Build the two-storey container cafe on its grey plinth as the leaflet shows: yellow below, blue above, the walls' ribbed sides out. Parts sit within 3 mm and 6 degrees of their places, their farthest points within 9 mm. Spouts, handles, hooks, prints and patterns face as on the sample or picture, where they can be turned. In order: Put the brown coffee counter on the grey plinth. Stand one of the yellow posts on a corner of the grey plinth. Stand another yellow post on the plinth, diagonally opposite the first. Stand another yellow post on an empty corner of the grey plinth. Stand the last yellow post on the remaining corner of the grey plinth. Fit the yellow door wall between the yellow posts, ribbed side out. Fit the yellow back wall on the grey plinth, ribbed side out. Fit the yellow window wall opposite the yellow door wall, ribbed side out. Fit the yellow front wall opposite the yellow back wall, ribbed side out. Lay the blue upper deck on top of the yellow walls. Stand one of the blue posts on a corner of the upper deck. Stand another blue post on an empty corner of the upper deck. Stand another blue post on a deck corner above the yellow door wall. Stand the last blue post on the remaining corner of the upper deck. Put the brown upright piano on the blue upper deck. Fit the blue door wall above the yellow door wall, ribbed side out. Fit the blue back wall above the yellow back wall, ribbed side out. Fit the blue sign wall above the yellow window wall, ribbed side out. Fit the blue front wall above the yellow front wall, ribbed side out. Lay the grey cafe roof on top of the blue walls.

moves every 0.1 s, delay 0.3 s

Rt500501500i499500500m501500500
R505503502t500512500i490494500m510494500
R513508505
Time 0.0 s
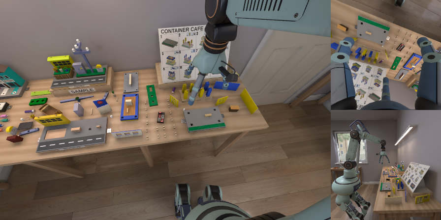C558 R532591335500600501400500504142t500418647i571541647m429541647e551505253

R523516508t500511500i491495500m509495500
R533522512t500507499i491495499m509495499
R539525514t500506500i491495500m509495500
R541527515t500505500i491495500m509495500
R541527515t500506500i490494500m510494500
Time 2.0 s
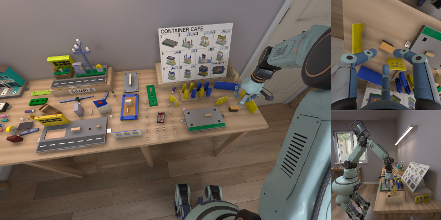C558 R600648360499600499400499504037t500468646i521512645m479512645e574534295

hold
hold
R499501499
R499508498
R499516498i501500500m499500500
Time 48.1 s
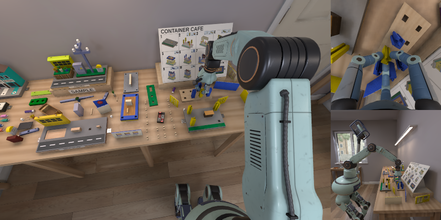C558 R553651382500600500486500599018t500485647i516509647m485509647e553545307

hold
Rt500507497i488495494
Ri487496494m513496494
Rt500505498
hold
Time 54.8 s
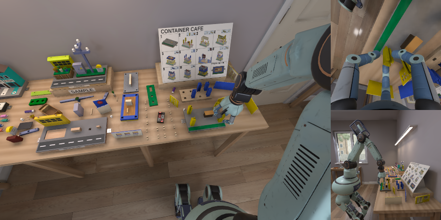C558 R573648338500600505483495598031t500477646i520512647m479512646e560519280

R461485521498518500500
R455493525499520500500
R454495525499521501500
R453495525499522501500
R455496525499521501500
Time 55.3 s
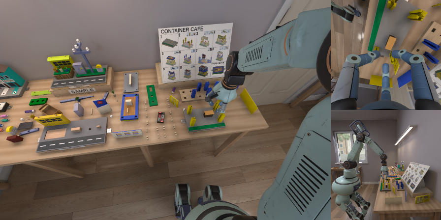C558 R554634348502600503512497599031t500477646i520512647m479512646e554517278

R455496525500521501500
R454496525500521501500
R454498525500521501500
R456503524500520501500
R464517519500517502500
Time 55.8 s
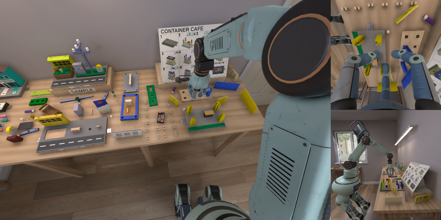C558 R531632360502600501547498588031t500477646i520512647m479512646e545524287

R473530514500512502500
R485532508500507501500
R494525503
R500512501
R501504500
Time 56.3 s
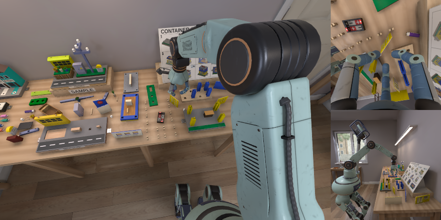C558 R514642370500600500569500572031t500477646i520512647m479512646e536536298

hold
R500500500500500500500
R500501500t500503500i497498500m503498500
R500508500500501500500t500504499i494497498m505497499
R499516500500502500500t500503500i497499500m503498500
R499517500t500505498i493496497m506497497
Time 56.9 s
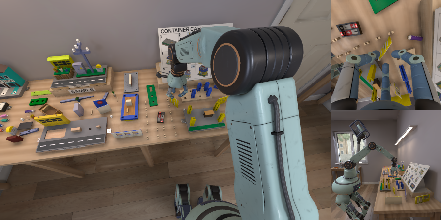C558 R514646370500600500569500572030t500477646i520511647m480512646e536538299

R500513500t500499501i501501501m499501501
R501509499t500505498i494496497m506496497
R500507500t500498501i503501501m497502501
R500505500i502501501m498501501
R500503500m497502502
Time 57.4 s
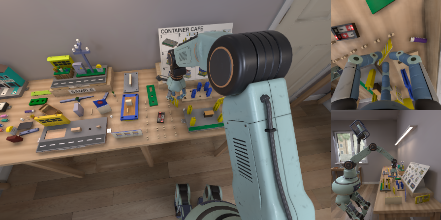C558 R514652370500600500571500571020t500481646i515509645m484509645e535541301

Rt500499501
hold
hold
hold
Rt500505500i496498500m504498500
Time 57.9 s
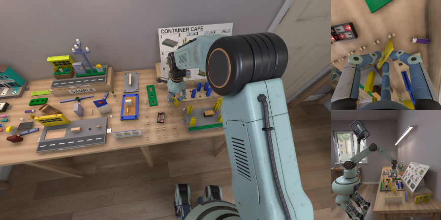C558 R514654370500600500571500571023t500480647i516509646m483510646e535542302

hold
Rt500506500m504498500
Rt500505500i496498500m504498500
Rt500505500i496498500m504498500
Rt500505500i496498500m504498500
Rt500506500i496497500m504497500
Rt500500499i501500500m504497500
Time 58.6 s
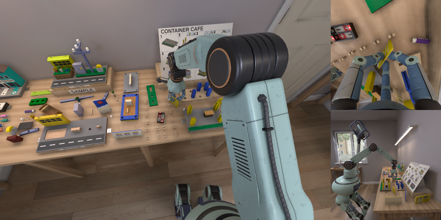C558 R514654370500600500571500571010t500488647i512507646m488507647e535542302

Ri501500500m505496500
Rm505496499
Rt500505498i497497498m502498498
Rt500510497i492494496m505496496
Rt500513495i488492493m509494493
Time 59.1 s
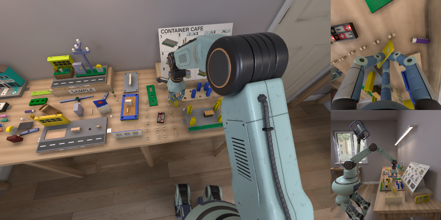C558 R514654370500600500571500571006t500488647i511507647m493505648e535542302

Rm510492493
Rt500511494m509491493
hold
Ri492492495
hold
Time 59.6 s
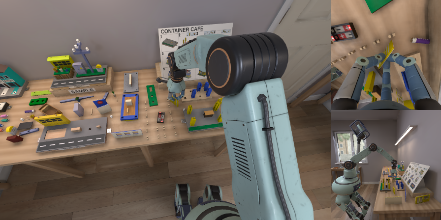C558 R514654370500600500571500571001t500491647i507506645m494505646e535542302

hold
R500493500i493492495m508490494
R500485500
R500475500
R500468499
R502459497500502500500
R506458492500506501500
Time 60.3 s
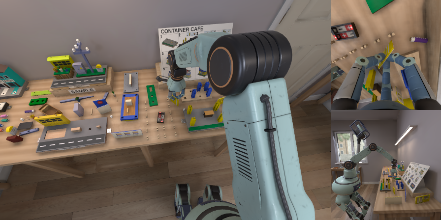C558 R514650370500600500571500571001t500490647i507505646m494505646e536539300

R516467481499513501500i493492495m507490494
R524480470499519502500
R528488465500523502500
R530492463500525502500
R529494463499524502500
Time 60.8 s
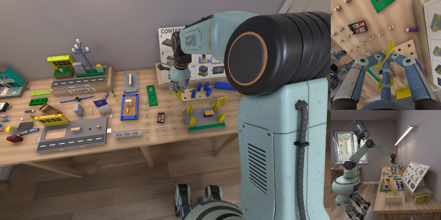C558 R520630362498600500582502557001t500490647i507505645m494505646e541525288

R526495466499522502500
R519501476500516501500i494492495m506489494
R510508487500508501500
R504507495499503500500
hold
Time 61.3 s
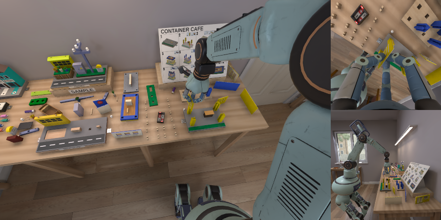C558 R534627344494600503598505519001t500490647i507505645m494504646e549514273

Rt500512494i495492496
R500500500500500500500
hold
R500502502497500500500
R499503503494500500500
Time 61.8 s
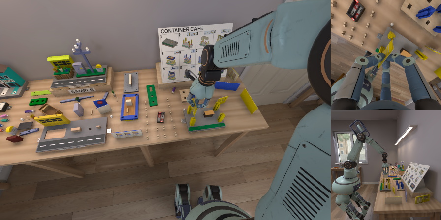C558 R535629342494600502599506516001t500490647i507505645m494504646e549514273

R499504504492500500500
R500503504493500500500
R500503503496500500500
R500504501i496491496m505490494
R500504500
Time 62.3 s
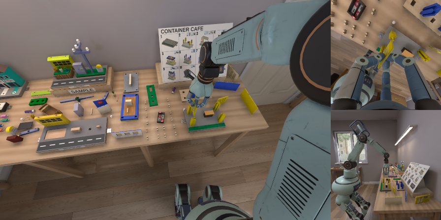C558 R535631344494599491599507516001t500490647i507505645m494504646e549517279

R500504500
R500505500
R500505500
R500504501
R500503502
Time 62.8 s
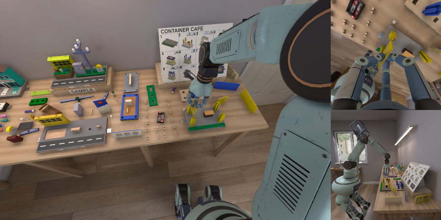C558 R535633344494599491599507516001t500489647i507504645m494504646e548519281

R500503501
R500503500
R500503499501500500500t499513493i497491496m505490495
R500503499
R500502499501500500500
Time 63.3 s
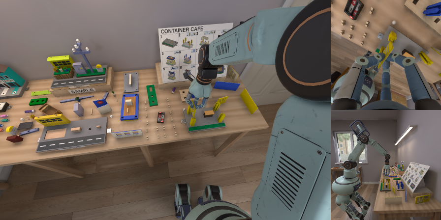C558 R535635344494599491599507516001t500489647i507504645m494504646e548519282

hold
hold
R500509497504500500500
R501519495507499501500
R501520496506499501500
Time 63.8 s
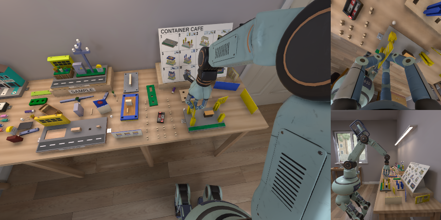C558 R535636344494600493599507516001t500490647i507504645m494504646e548519281

R500518498503500500500
R500516499
R500514499501500500500
R500511499
R500507500
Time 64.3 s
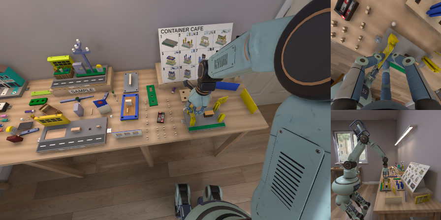C558 R535645343493600500598506517001t500490647i507504645m494504646e548520283

R500505500
R500505500
hold
hold
Rt499510495i497495498m504494497
